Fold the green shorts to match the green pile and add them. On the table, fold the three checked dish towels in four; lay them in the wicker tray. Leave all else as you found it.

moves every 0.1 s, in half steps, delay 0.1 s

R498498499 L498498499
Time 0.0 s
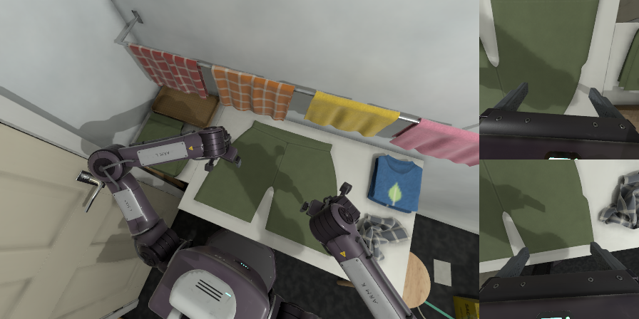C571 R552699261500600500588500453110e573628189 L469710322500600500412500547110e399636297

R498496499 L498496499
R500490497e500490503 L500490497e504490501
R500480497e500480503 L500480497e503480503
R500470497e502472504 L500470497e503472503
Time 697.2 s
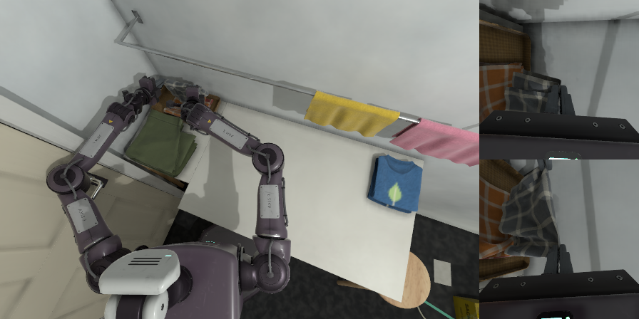C571 R435696403488541590516411543002e510658300 L395700419526545585515411542003e356652288

hold
hold
hold
hold
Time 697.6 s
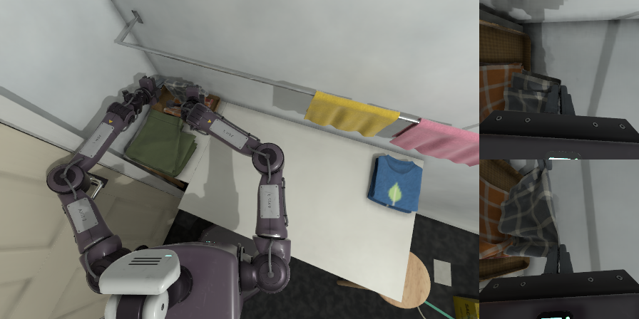C571 R435696404488541590516411543002e510658300 L395700419526545585515411542003e356652288

hold
hold
hold
hold
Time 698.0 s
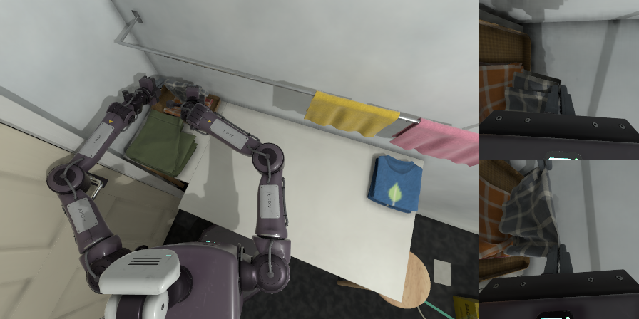C571 R435696403488541590516411543002e510658300 L395700419526545585515411542003e356652288

hold
hold
hold
hold
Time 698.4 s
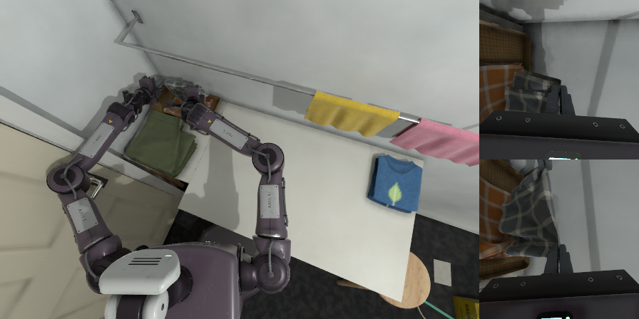C571 R435696403488541590516411543002e510658300 L395700419526545585515411542003e356652288

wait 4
R513498519503504497500 L511498515503498500500
R521500542504506493500 L518500537504496498500
R530510563504506493500 L528510556504494498500
R533518571502504494500 L530518563504492501500
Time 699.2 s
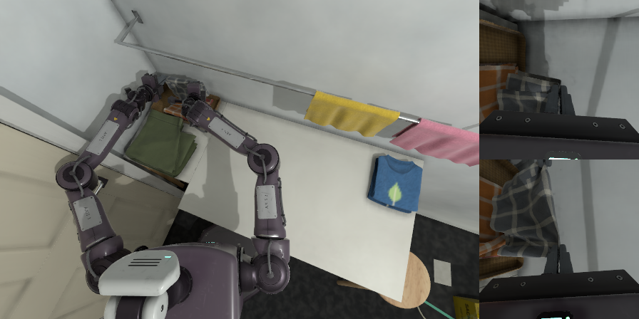C571 R437697410492540591514410541002e507658300 L397701425525543587514410541003e360654290

R519538536500504497500 L519538530502496501500
R497562482494506500500 L499562483496502502500
R478566441486508504500e486524498 L478566449485504505500e477506493
R472556425475508507500 L473558434475506510500e475482489
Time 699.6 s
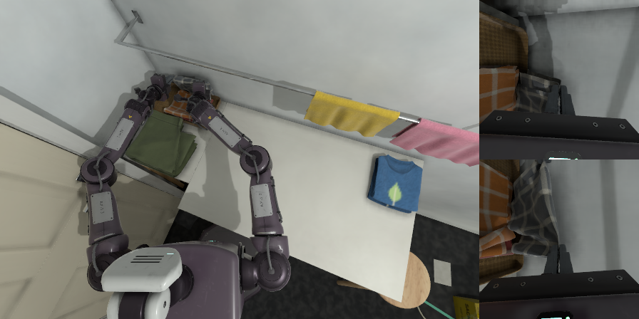C571 R439708415496543590515411543002e500664300 L399712429523546586514411543003e370662295

R475546428470508511500 L477546438471506512500
R482544439467506514500 L482542447468506512500
R489532461476504509500 L491528465476504509500
R498512485489502504500
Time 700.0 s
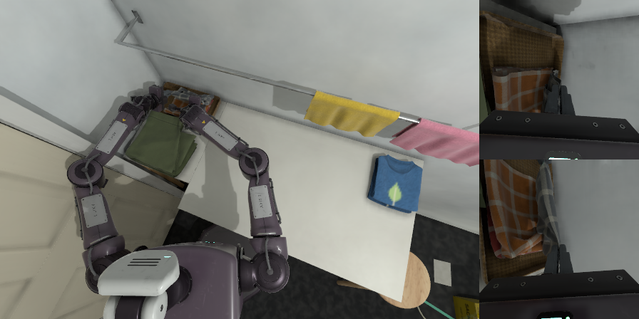C571 R434718401496561579524424560002e499667300 L394722417522564573523424560003e365657293

hold
L501496496
hold
hold
hold
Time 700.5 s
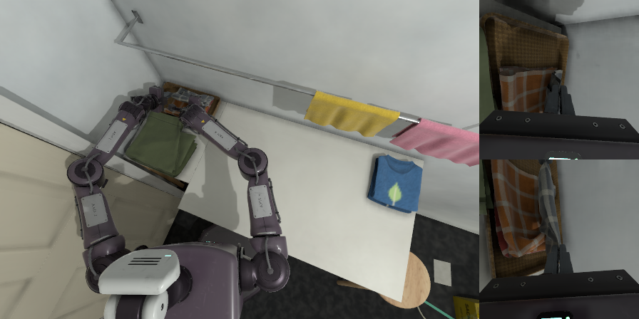C571 R433719400496563578525425562002e498667300 L394723417522566572524425562003e365656293

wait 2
R501502493496500502500 L499502492495502503500
R498506487490500505500 L498504487489502504500
R497510482488498508500 L496506483488500505500
R497512479484498510500 L494510479483500507500
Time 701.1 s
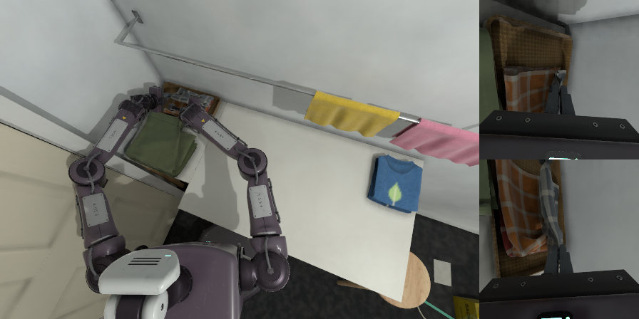C571 R432720399494566575526429565002e497668300 L393724415521570568526429565003e367656294

R496514480482498511500 L496510480482500508500
R494514479484498510500 L496510480482500508500
R496514480484498510500 L494514479482500508500
R496516480484498510500 L494512479482500508500
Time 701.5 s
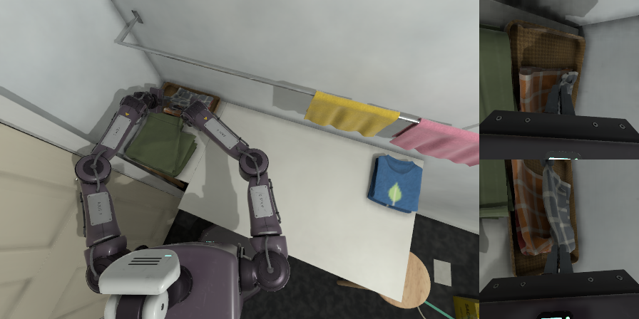C571 R431724395488575566530440574002e498669300 L392727412517580558530440574003e372655295

R496516480485498511500 L496512480482500508500
R497516482484498512500 L496512480483500507500
R499518483484498512500 L496516480483500507500e568544514
R496520483485496511500 L493516481483500507500e576558513
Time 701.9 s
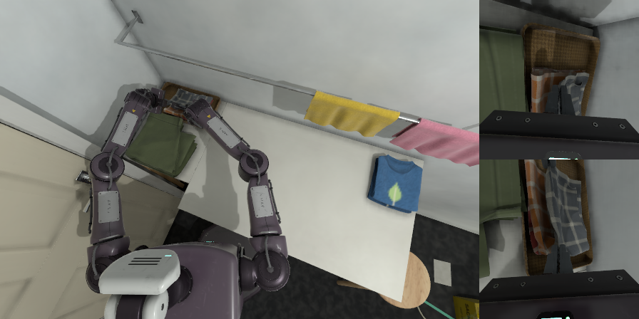C571 R430728392480581556534452581002e497670300 L390731409512588547533452581003e380657298

R498518485488498508500 L497514482486500507500e559550509
R499510489492500506500 L500506484492500506500e539538504
R499502492 Le521526500
hold
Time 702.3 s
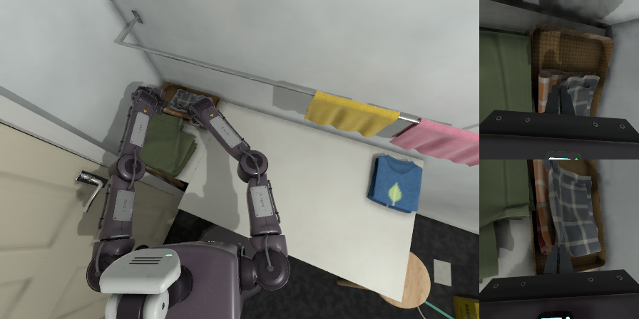C571 R429731390475583549535461585002e497672299 L390734407509592539535461585003e392666299

hold
L501498490
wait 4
R504498495500500500514 L501496490500500500510
R504498495500500500511
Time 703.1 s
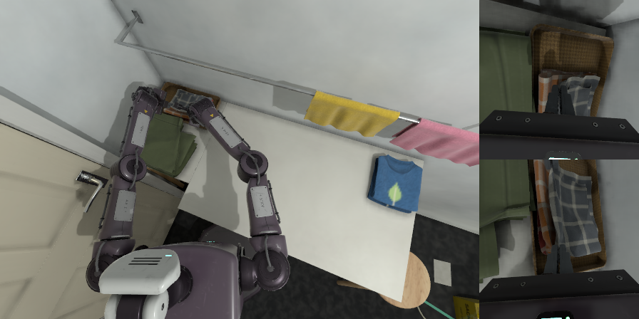C571 R429731390475583549535461585002e497672299 L389734407509592539535461585003e393667299

hold
hold
hold
hold
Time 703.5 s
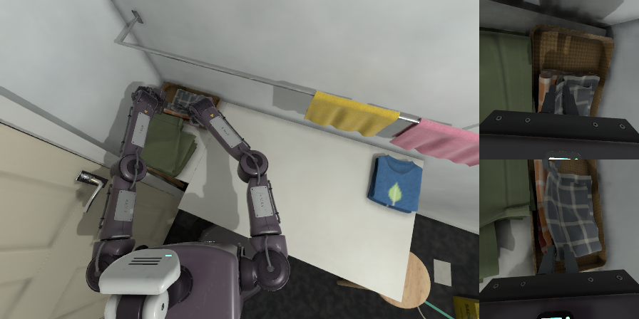C571 R429731390475583549535461585013e497672299 L389734407509592539535461585013e393667299

R501498496500500500513 L502498489500500500513
hold
hold
hold
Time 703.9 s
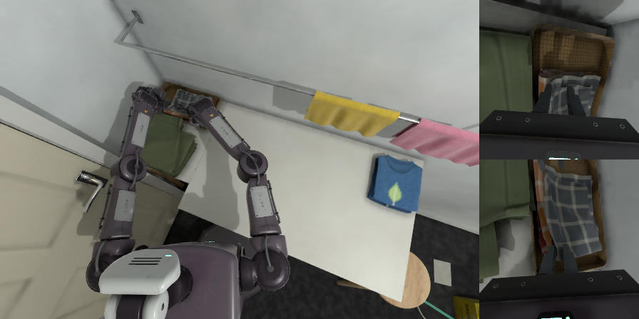C571 R429732390475584549535461585013e496672299 L389734407509592538535461585026e393667299

hold
hold
hold
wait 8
R506490490 L499488486e490488499
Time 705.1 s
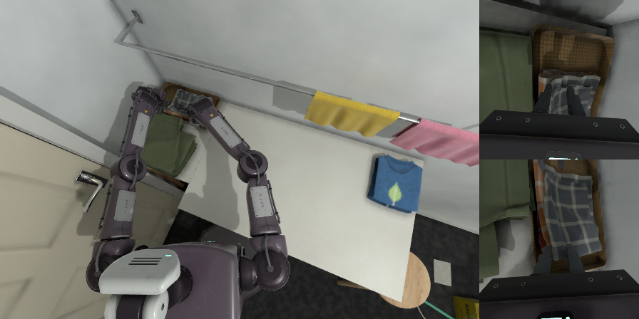C571 R429731390475584549535461585026e496672299 L389734407509592538535461585026e393667299

R509480484 L497476482e480470499
R513470479 L498464477
R513462476 L501460474
R511460478 L501458474
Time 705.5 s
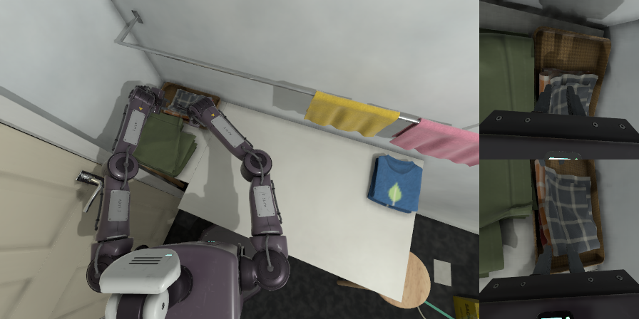C571 R430728387475583549535460585026e501671300 L389730405509592539535461585026e388660299

R510462479 L501460474
R510462479 L501460477
R509460481 L503460479
R507460482 L504460480
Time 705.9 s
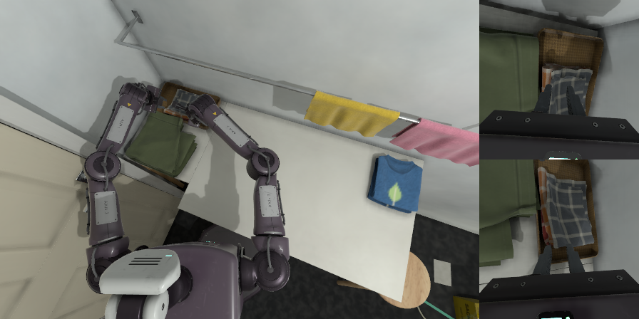C571 R432719383475583549535460585026e506669300 L389721402509592539535461585026e381650297

R507460482 L506462481
R506468487 L505470486
R504478490 L505478488
R502488494
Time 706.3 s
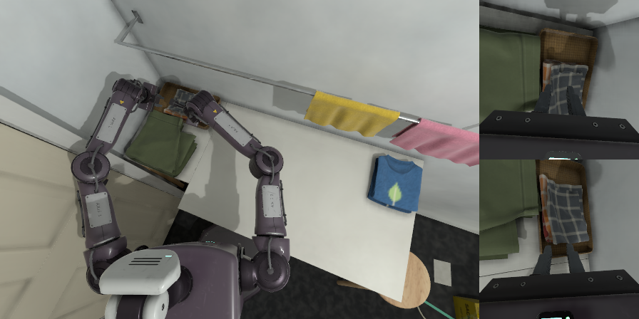C571 R433711380475583549535460585026e508666300 L390713399509592539535461585026e378644295

hold
hold
hold
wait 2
L501498493
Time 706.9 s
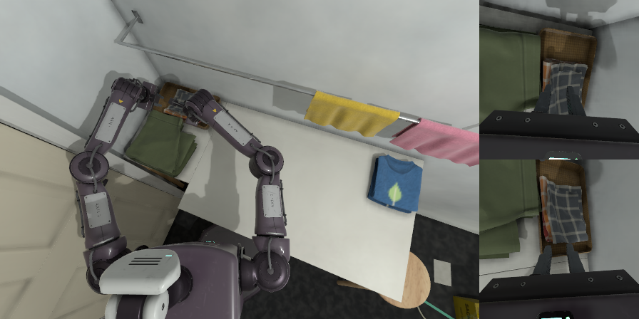C571 R433710380475584549535461585026e508665300 L390712398509592538535461585026e377644294

hold
L500498494
hold
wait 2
R513498488497506503505e509496502 L509498489500498497505
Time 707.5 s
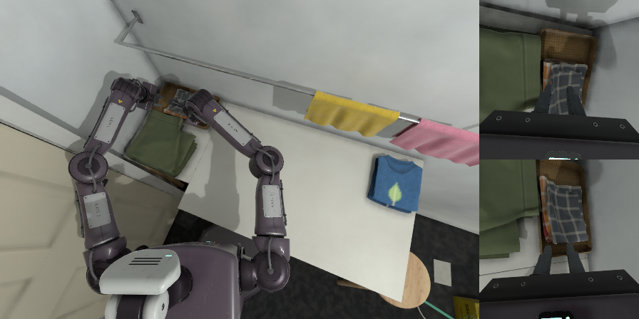C571 R433710380475584549535461585026e508665300 L390712398509592538535461585026e377644294

R525498477495514503512 L519498485498494496512
R533496468493518505500 L527498478497492495500
R540498463492522506520e531500498 L532498475498492493519
R545498460490526505500e532488496 L534498474498490493500
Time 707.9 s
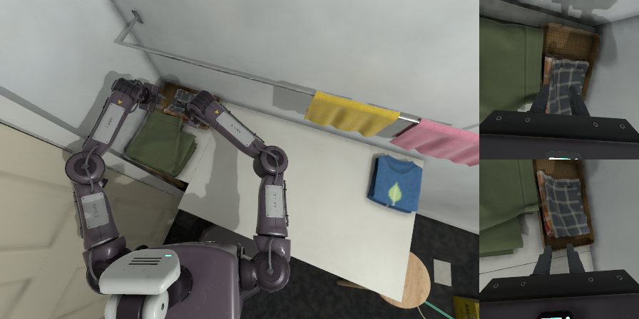C571 R437710376477585548543464583026e512665300 L393712396510592538531461587038e375643294

R545498457489526504517e531476495 L535498469495490493507
R547498456488524505500e535470493 L539498468497492492500
R551500457489524506508e538472493 L539500468497492492507
R549496456490526505500e539468489 L540496466497490492500
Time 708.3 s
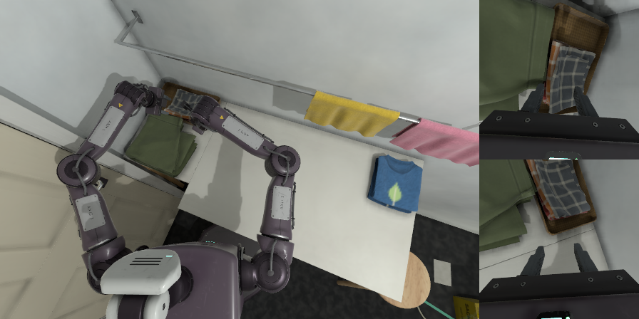C571 R447710367483587545560473575053e521661299 L401712390513592536523462590053e371642292

R549498456490526505507e535464488 L542498465495490493508
R551498454488524505500e539464483 L543498463495492493500
R552498453488524505508e541468480 L544496462497492492508
R552498453490524505500e540470479 L544498459497492492500
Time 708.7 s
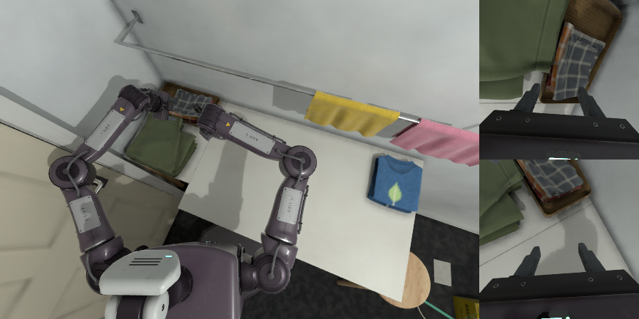C571 R458710358488590542575481564068e531653295 L410711383516593535514463592068e368640290

R553498451490524505507e541466475 L545498454497492495507
R555498449490524505500e542464470 L546496450497490495500
R556498448489524504508e542466467 L549494447497492492508
R559496448489522504500e539466465 L547494443497492492500
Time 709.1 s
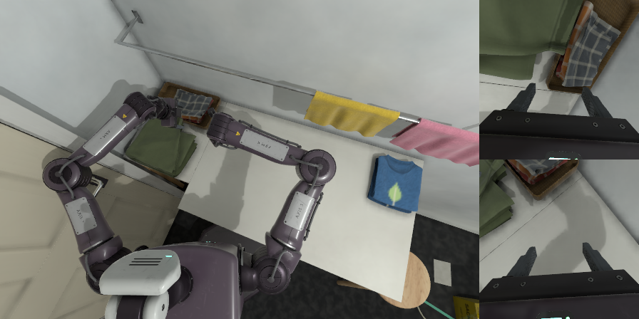C571 R470710347492592537586488549083e541645289 L420711374518592534505465593083e365640289

R559496448490522505508e540468460 L548496439495492493508
R559498445490524505500e541470456 L551494436495492493500
R561498445489524504508e539474455 L552494434497492492507
R561496445489522504500e541476450 L552494431498492493500
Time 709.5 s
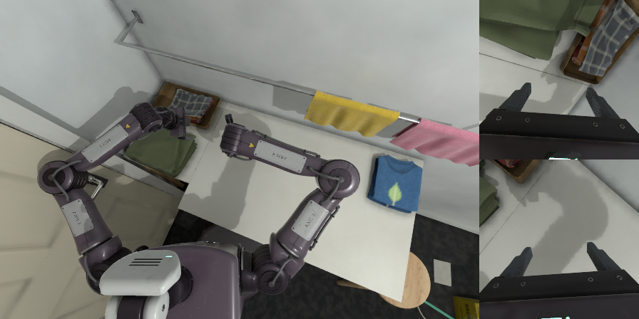C571 R483709335494595531594494534099e551638279 L431710361521592532497467595099e362640287

R559496445490522505503e539478446 L551494430497492495504
R547498456492518503500e528482456 L541494443497494495500
R532498469496512502500e516486469 L528496458498496496500
R516498485497506500500 L513498479e503510505
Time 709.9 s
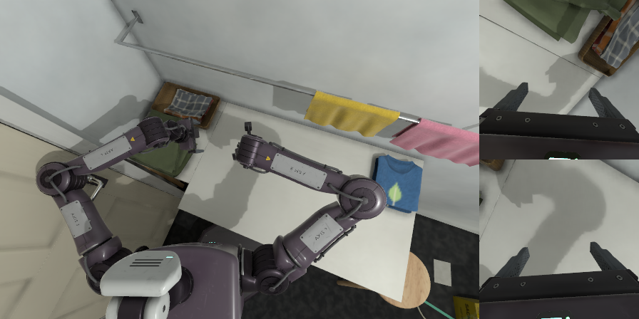C571 R496709324496597525598500518110e560633267 L442709347523592532490469595110e361640287

L502500494498500499500e503510505
R498500499
hold
L498498496
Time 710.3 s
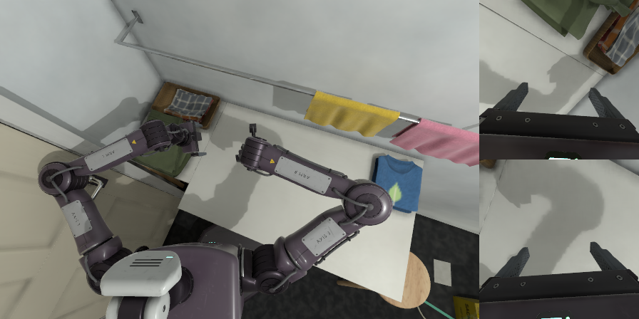C571 R498709323496597524599500515110e562633265 L443709345524592532489470595110e362641288

hold
R497498497
R496498499
hold
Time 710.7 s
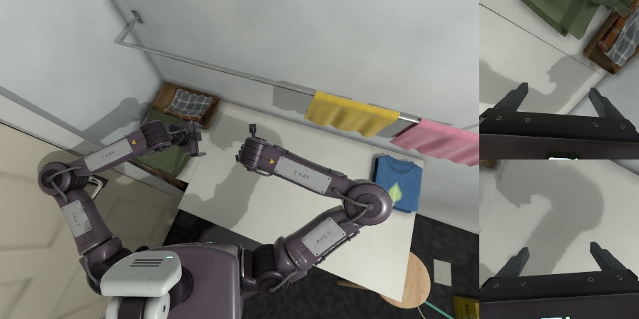C571 R498709322496597524599500516110e561633265 L443709344524592532489470595110e361641287

hold
hold
hold
hold
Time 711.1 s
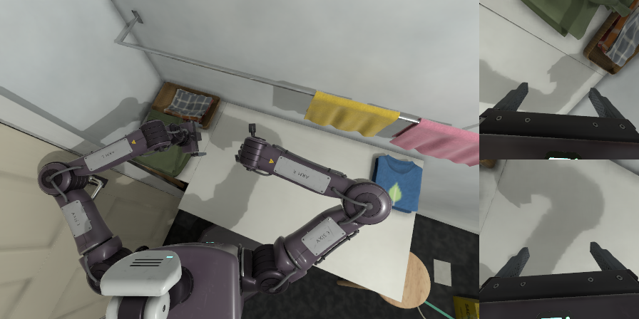C571 R497709323496597524599500516110e561633265 L443709344524592532489470595110e361641287

hold
hold
hold
hold
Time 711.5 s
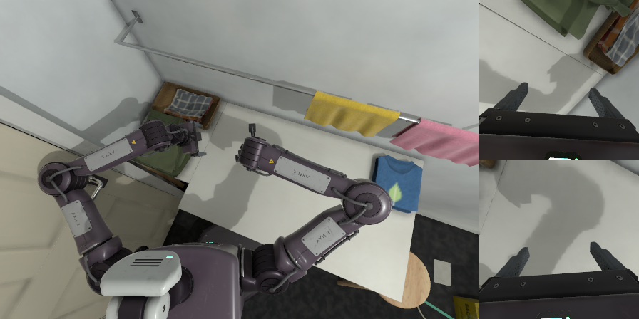C571 R497709323496597524599500516110e561633265 L443709344524592532489470595110e361641287

done
